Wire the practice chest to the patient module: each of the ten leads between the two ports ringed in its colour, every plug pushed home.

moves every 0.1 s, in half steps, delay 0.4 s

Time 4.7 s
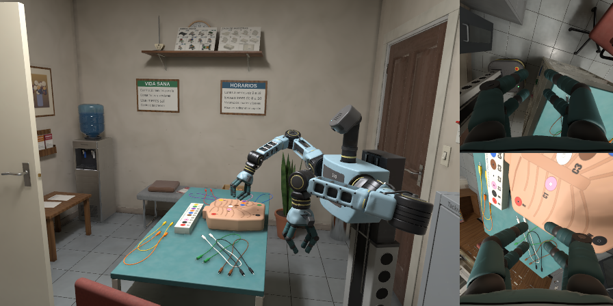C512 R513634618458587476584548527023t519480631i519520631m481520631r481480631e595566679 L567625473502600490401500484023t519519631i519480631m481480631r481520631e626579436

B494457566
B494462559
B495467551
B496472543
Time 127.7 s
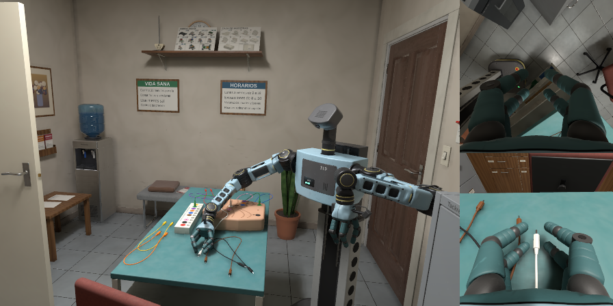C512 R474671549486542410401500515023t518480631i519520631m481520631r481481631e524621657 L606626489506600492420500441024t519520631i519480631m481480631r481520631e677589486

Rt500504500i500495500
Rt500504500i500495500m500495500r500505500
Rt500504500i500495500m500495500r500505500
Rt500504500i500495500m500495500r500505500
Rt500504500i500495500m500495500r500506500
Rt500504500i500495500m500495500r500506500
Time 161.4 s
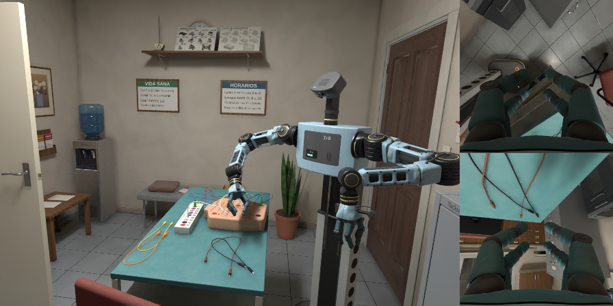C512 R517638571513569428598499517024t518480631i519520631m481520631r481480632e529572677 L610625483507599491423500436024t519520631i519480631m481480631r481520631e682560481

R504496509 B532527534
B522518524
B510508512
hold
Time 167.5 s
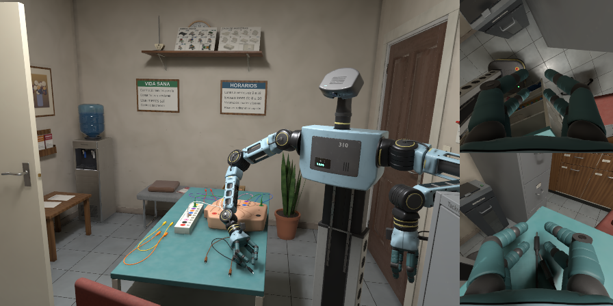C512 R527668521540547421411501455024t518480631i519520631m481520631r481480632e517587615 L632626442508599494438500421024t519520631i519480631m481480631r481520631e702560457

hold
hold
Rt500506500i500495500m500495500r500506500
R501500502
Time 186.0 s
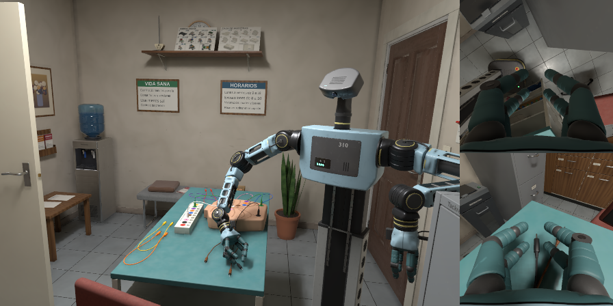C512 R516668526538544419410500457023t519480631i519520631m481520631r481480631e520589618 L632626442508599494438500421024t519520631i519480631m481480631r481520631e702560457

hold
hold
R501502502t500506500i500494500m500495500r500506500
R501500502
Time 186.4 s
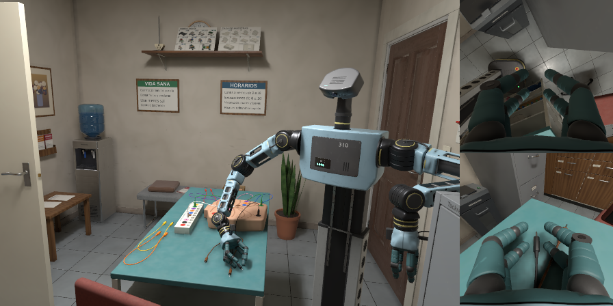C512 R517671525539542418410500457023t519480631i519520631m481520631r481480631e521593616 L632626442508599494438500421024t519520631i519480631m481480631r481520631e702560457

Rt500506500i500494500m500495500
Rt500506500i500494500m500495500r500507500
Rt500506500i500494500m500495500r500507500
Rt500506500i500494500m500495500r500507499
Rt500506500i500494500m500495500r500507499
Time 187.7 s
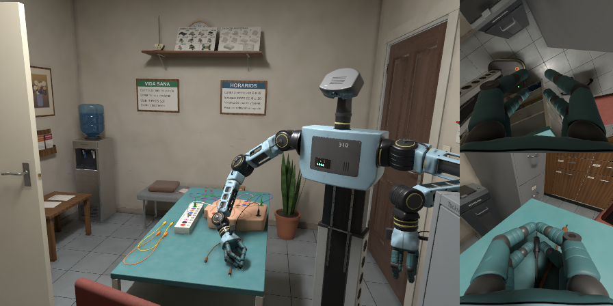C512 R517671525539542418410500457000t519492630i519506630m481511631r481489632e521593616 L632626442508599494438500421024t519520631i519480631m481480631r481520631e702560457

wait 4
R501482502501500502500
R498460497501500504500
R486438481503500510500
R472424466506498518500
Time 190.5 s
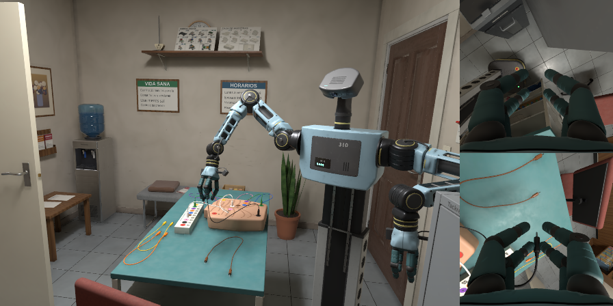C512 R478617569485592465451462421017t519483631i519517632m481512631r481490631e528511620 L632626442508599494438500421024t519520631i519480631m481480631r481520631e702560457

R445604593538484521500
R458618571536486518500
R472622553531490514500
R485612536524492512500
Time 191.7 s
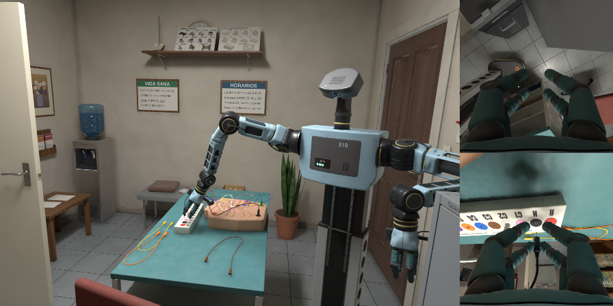C512 R453655607456590508481500402017t519483631i519517632m481512631r481490631e504536588 L632626442508599494438500421024t519520631i519480631m481480631r481520631e702560457

hold
R501502502
R501506502500500503500
R501510502e499508508
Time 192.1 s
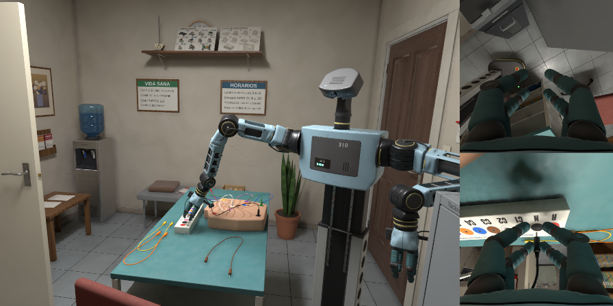C512 R453658608456589509480500402017t519483631i519517632m481512631r481490631e503538588 L632626442508599494438500421024t519520631i519480631m481480631r481520631e702560457

R502510499e498510511
R503510500498500501500e498510514
R503510500
R501508502
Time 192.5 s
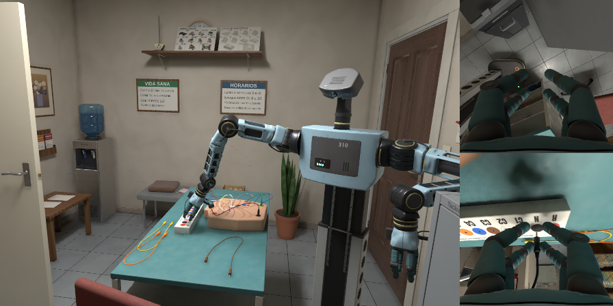C512 R453659608455589509480500402017t519483631i519517632m481512631r481490631e503539588 L632626442508599494438500421024t519520631i519480631m481480631r481520631e702560457

R501506502
R501504502e500504510
R503504500
hold
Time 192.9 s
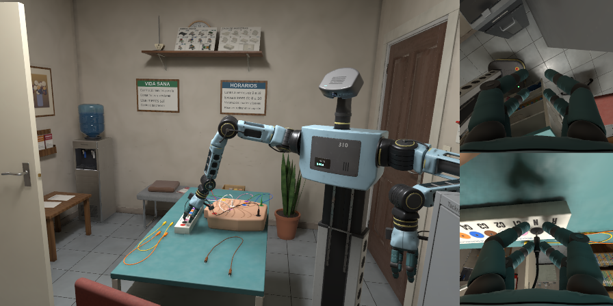C512 R453661608455589508480499402017t519483631i519517632m481512631r481490631e503541590 L632626442508599494438500421024t519520631i519480631m481480631r481520631e702560457

hold
hold
R501504502
R498506501
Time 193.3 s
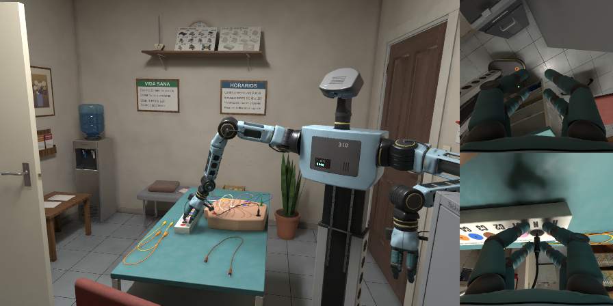C512 R453662608455589508481499402017t519483631i519517632m481512631r481490631e502542591 L632626442508599494438500421024t519520631i519480631m481480631r481520631e702560457

R498508501499500498500
R498510501i500500499
R498512501
Rt500501500i500501499
hold
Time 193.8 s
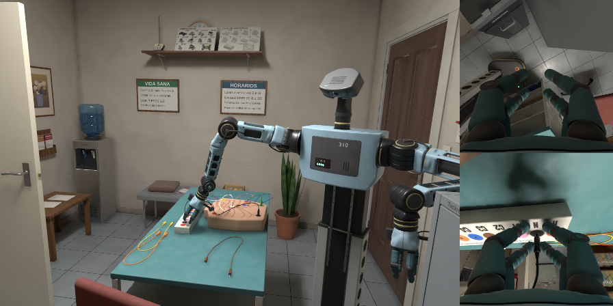C512 R453662608455589508481499402017t519483631i519517631m481512631r481490631e502542591 L632626442508599494438500421024t519520631i519480631m481480631r481520631e702560457

Rt500501501i500501500
Rt501501501
hold
R497512502
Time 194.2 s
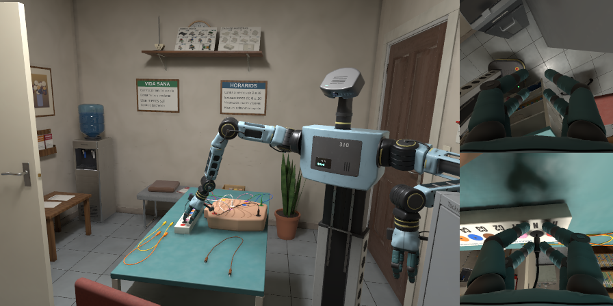C512 R453662608455589508481499402017t518483631i519516631m481512631r481490631e502542592 L632626442508599494438500421024t519520631i519480631m481480631r481520631e702560457

R497514502
hold
hold
hold
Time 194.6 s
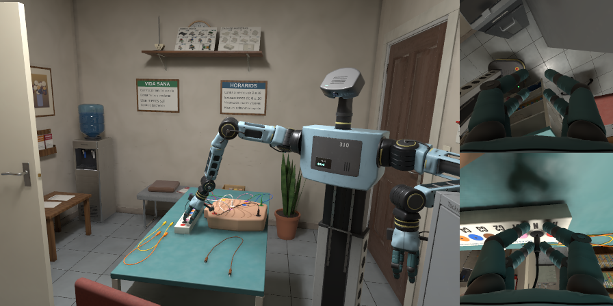C512 R453662608456589508481500402018t518483631i519517630m481512631r481490631e502542591 L632626442508599494438500421024t519520631i519480631m481480631r481520631e702560457

R497516502t501500500
R497518502t501499500i500499501
Rt502499500
Ri500499502
Rt503500501i500500503
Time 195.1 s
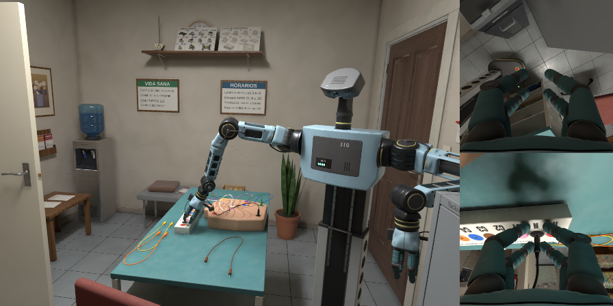C512 R453662608456589508481500402018t518484631i519517630m481512631r481490631e502543591 L632626442508600494438500421024t519520631i519480631m481480631r481520631e702560457

Rt504502502
hold
hold
Rt499501499i500502498
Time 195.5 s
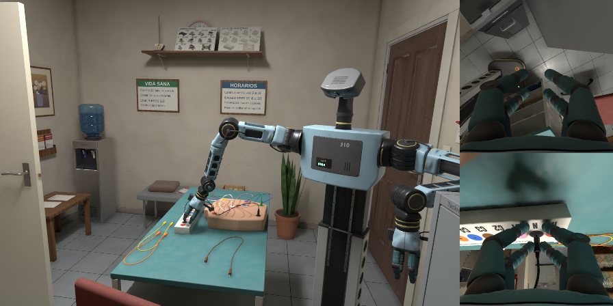C512 R453662608455589508481499402017t518482631i519516631m481512631r481490631e502543592 L633627441508600494438500421024t519520631i519480631m481480631r481520631e702560457

Rt499501498i500505497
R497522502t499501497i500508497
R497522502i500507498
Rt500500501i500506501
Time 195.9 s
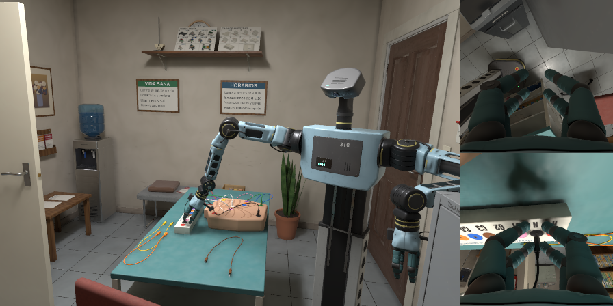C512 R453662608455589508481499402016t519483632i519516632m481512631r481490631e502543592 L633626442508600494438500421024t519520631i519480631m481480631r481520631e702560457

Rt502500503i500504503
hold
hold
Rt502499502i500496502
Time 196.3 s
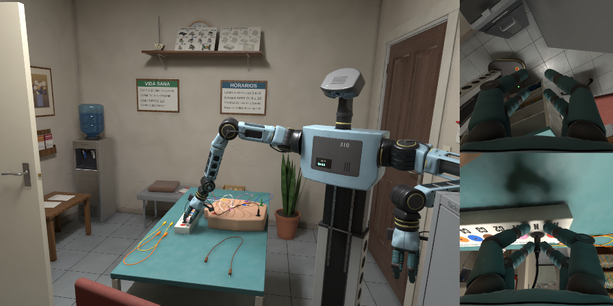C512 R453663608455589508481499402018t518484628i519518628m481512631r481490631e502543592 L632626442508600494438500421024t519520631i519480631m481480631r481520631e702560457

R496518501t503498503i500492502
R497506502t505497504i500491502
R500490503498500501500t506498503i500491501
R500480503i500497501
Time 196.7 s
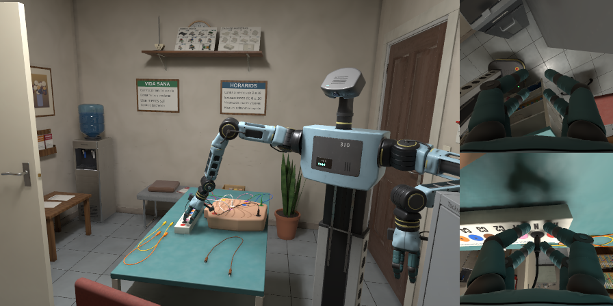C512 R453663608456589508481500402018t517484630i519518629m481512631r481490631e502543592 L633626442508600494438500421024t519520631i519480631m481480631r481520631e702560457

R501476502t503499500i500504500
R504478502t496502497i500507499
hold
R504494502t496501498
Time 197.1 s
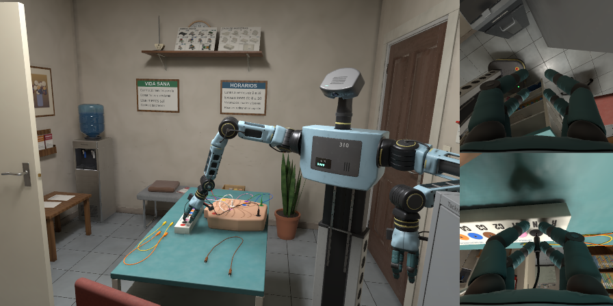C512 R453661608456590508481500402011t521482633i519510631m481512631r481490631e503542592 L632626442508599494438500421024t519520631i519480631m481480631r481520631e702560457

R500498500i500502500
hold
hold
hold
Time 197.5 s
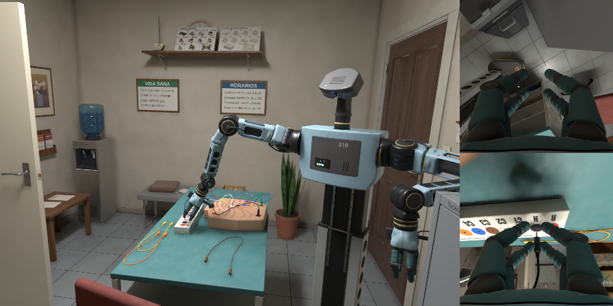C512 R453658608456589508481499402015t520483631i519515631m481512631r481490631e503538593 L632626442508599494438500421024t519520631i519480631m481480631r481520631e702560457

R501500502498502501500
R502504503497502502500
R502510503495500504500
R502512503
R503512500
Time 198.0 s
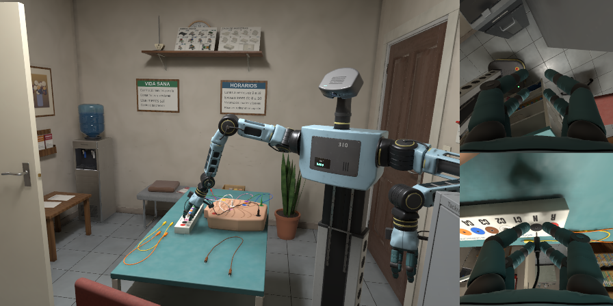C512 R453658608456589508481499402017t518483631i519516631m481512631r481490631e503538592 L632626442508599494438500421024t519520631i519480631m481480631r481520631e702560457

R502508499
R503508500
R501506502
R501506502
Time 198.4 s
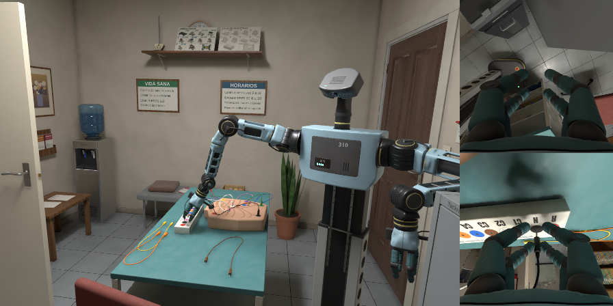C512 R453660608454589506481497402017t518483631i519516631m481512631r481490631e503539595 L632626442508599494438500421024t519520631i519480631m481480631r481520631e702560457

hold
hold
hold
R503504500
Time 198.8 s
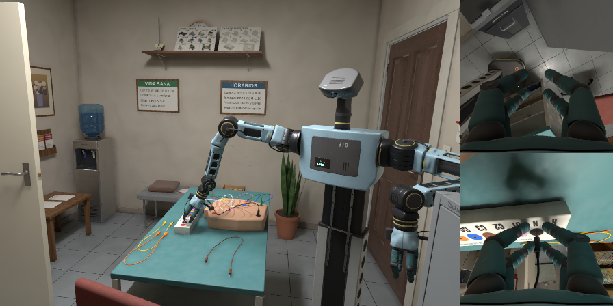C512 R453662608454589506481496402017t518483631i519516631m481512631r481490631e503541595 L632626442508599494438500421024t519520631i519480631m481480631r481520631e702560457

R503508500
R501510502
R501512502499500498500
Rt502500501
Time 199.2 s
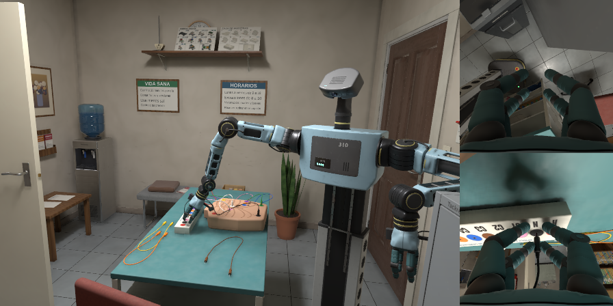C512 R453662608454589506481496402017t518483631i519516631m481512631r481490631e503542595 L632626442508599494438500421024t519520631i519480631m481480631r481520631e702560457

Rt503500502
Rt504500502
Rt505499502
Rt505498502
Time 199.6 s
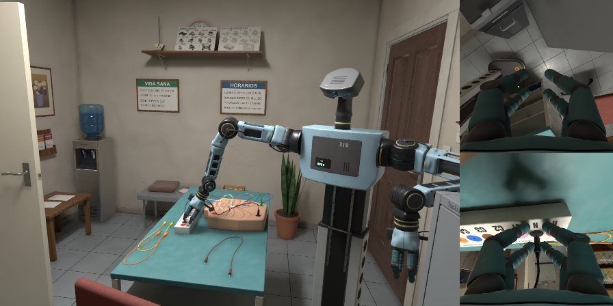C512 R453662608454589506481497402017t518483630i519516631m481512631r481490631e503542595 L632626442508599494438500421024t519520631i519480631m481480631r481520631e702560457

R501514502
hold
hold
hold
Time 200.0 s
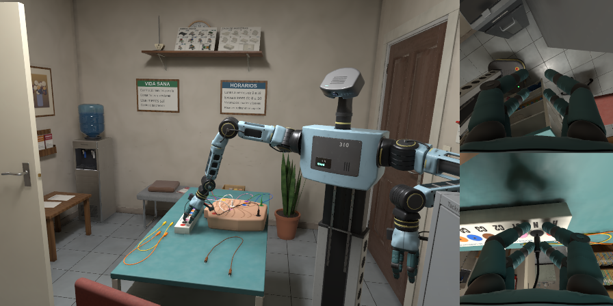C512 R453662608454589506481497402016t518484631i519516631m481512631r481490631e503542595 L632626442508599494438500421024t519520631i519480631m481480631r481520631e702560457

R502518503
R502520503
hold
hold
hold
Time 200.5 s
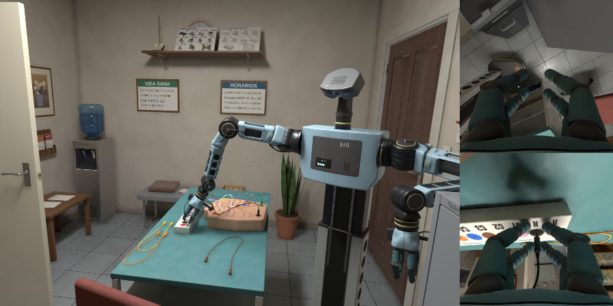C512 R453662608454589506481498402016t519484632i519516631m481512631r481490631e503542594 L632626442508599494438500421024t519520631i519480631m481480631r481520631e702560457

R501522502
hold
Rt499499499
R501524502t498498498
Rt498497498
hold
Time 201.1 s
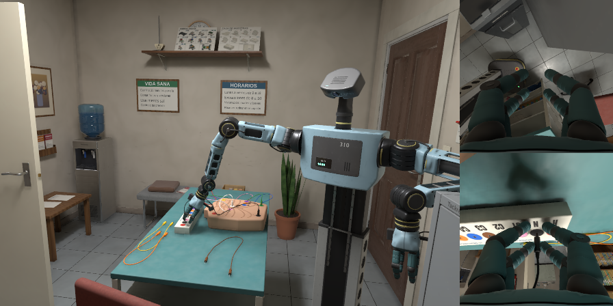C512 R453662608454589507482498402016t519484632i519516631m481512631r481490631e503542594 L632626442508600494438500421024t519520631i519480631m481480631r481520631e702560457

Rt501498501i500503502
Rt503499503i500505503
hold
Rt502501502i500502501
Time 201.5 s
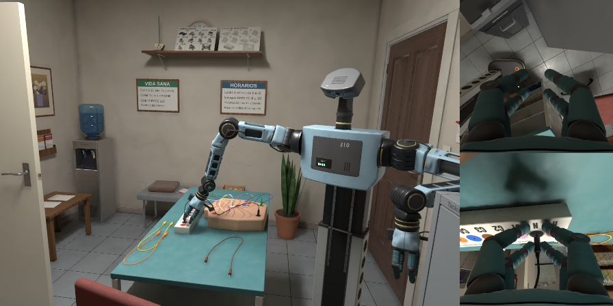C512 R453663608454589506481497402016t517483629i519515630m481512631r481490631e503543595 L633627441508600494438500421024t519520631i519480631m481480631r481520631e702560457

R500522503t503500503i500503502
Rt505500503i500504502
Rt506499503i500504502
Rt508497503i500504502
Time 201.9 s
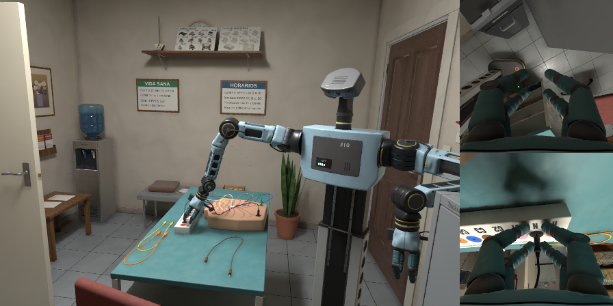C512 R453663608454589506481496402016t517483630i519515630m481512631r481490631e503543595 L633626441508600494438500421024t519520631i519480631m481480631r481520631e702560457

Rt508495502
hold
Rt499497498i500497498
Rt497496498
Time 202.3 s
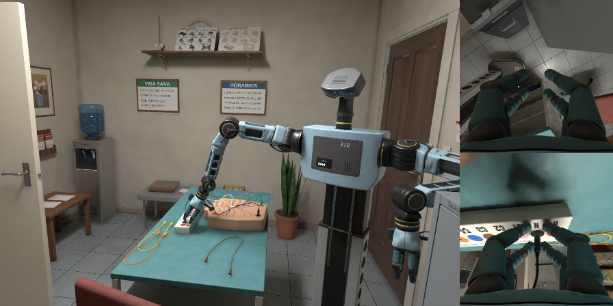C512 R453662608455589506481497402016t518485631i519517632m481512631r481490631e503543595 L633626442508600494438500421024t519520631i519480631m481480631r481520631e702560457

Rt496496498i500496497
Ri500495498
Rt499499502i500496500
Rt502501504i500496502
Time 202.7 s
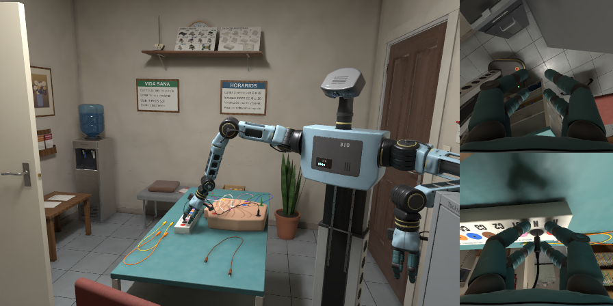C512 R453662608454589507482498402020t520484631i519520633m481512631r481490631e503543594 L633627442508600494438500421024t519520631i519480631m481480631r481520631e702560457

hold
Rt505502502i500500502
Rt508502502i500500502
Rt510502501
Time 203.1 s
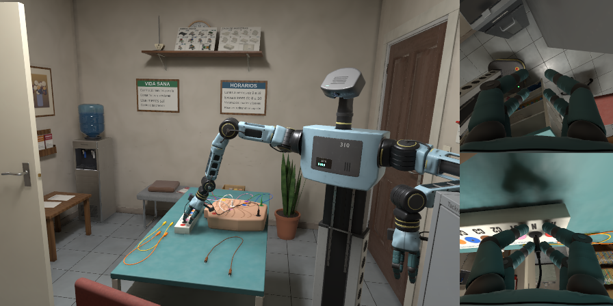C512 R453663607454589505481496402019t516481629i519516629m481513631r481491631e503543596 L633626441508600494438500421024t519520631i519480631m481480631r481520631e702560457

Rt510501500i500499500
R501526502t510499500
Rt508497500i500499498
hold
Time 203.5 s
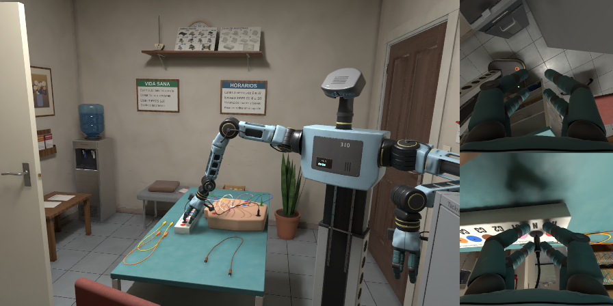C512 R453662608454589506481497402017t517484631i519517632m481513632r481491631e503543595 L633626441508600494438500421024t519520631i519480631m481480631r481520631e702560457

hold
hold
hold
hold
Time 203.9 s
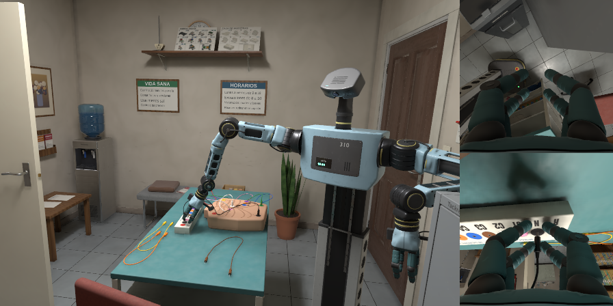C512 R452662608454589507482498402014t522486630i519516632m481513631r481491631e503543595 L632626442508600494438500421024t519520631i519480631m481480631r481520631e702560457

hold
R503526500494502495500
R503524500494502489500
R503524500494502485500
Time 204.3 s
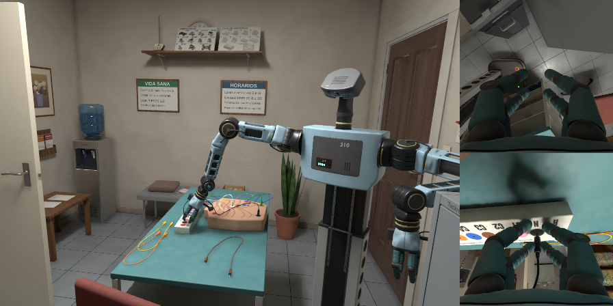C512 R452662608454589506482498402013t523486629i519516631m481513631r481491631e503543595 L633626442508600494438500421024t519520631i519480631m481480631r481520631e702560457

R500520503494502485500t491493503i500501501
R498518504492502483500t491489504i500502501
R498516504494500482500t490486504i500504502
R495514506495500486500t489484503i500506503r500514493
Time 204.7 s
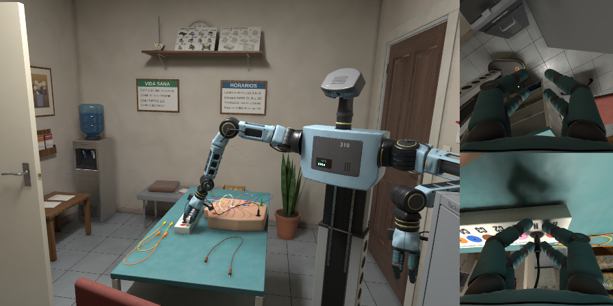C512 R453663608459591506482498402012t525487629i519516630m481513631r481491631e503543597 L633626441508600494438500421024t519520631i519480631m481480631r481520631e702560457

R492514506497500492500t491483504i500507504
R492512506498498497500t495484504i500508504
R490514507
hold
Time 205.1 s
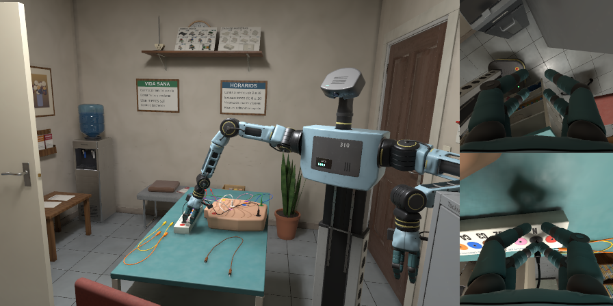C512 R454663607468595503480497402014t517485630i519515630m481508630r481496628e504543603 L633626441508600494438500421024t519520631i519480631m481480631r481520631e702560457

hold
Rt510507497i500497497
R492516509500500503500t507507497i500499497m500492496r500509495
R498510504t501502500i500499500m500498499r500502499
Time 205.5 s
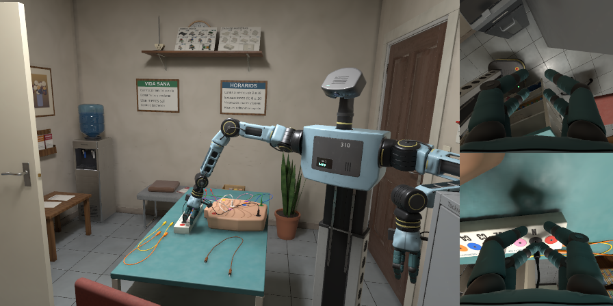C512 R454663607473596502480497402024t512479632i519519633m481508630r481497628e505544605 L633626441508600494438500421024t519520631i519480631m481480631r481520631e702560457

R504500499500500500500t494495502i500500502m500502500r500498500
R506496498t494491502i500502502m500504500r500495500
R507496500t496490501i500506501m500506500r500494500
R504494502t502489499i500509499m500512500r500484501
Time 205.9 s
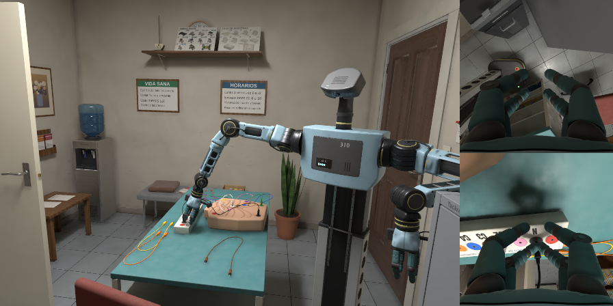C512 R454664607473596502480496402020t518484630i519520631m481508630r481497628e505544606 L632626442508599494438500421024t519520631i519480631m481480631r481520631e702560457

R504492502t504492499i500504499m500511501r500485502
R503492500t505501499i500500498m500509501r500487502
R503494500t503505500i500498499
Rt502506500i500498499
